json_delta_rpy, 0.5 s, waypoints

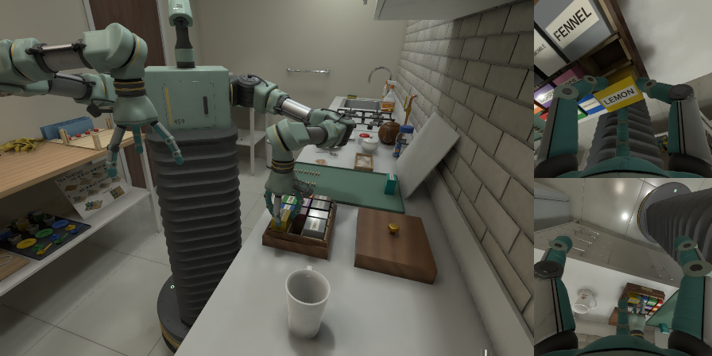R 422 -122 283, 0 0 -100, -70 71 0, 142, tips 0 -82 146, 71 41 146, -71 41 146. L 460 217 87, -1 1 -100, 84 -54 -1, 47, tips 0 30 146, 27 -17 146, -28 -17 146. Base. Camera 1082 -7 533, -86 25 -44, 27 96 1

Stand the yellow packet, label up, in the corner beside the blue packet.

{"right": {"position": {"x": 0.1, "y": -0.1, "z": -0.1}, "thumb": {"thumb_x": 0.0, "thumb_y": 0.3, "thumb_z": -0.1}, "index": {"index_x": 0.0, "index_y": -0.1, "index_z": 0.1}, "middle": {"middle_x": 0.0, "middle_y": -0.1, "middle_z": 0.1}}, "left": {"position": {"x": 0.0, "y": -0.1, "z": -11.7}, "grip": 0.23, "thumb": {"thumb_x": 0.0, "thumb_y": -4.5, "thumb_z": -1.2}, "index": {"index_x": -15.0, "index_y": 4.0, "index_z": -5.0}, "middle": {"middle_x": 15.3, "middle_y": 4.2, "middle_z": -5.0}}, "base": {"forward": -0.1, "left": -0.1, "turn_left": 0.0}}
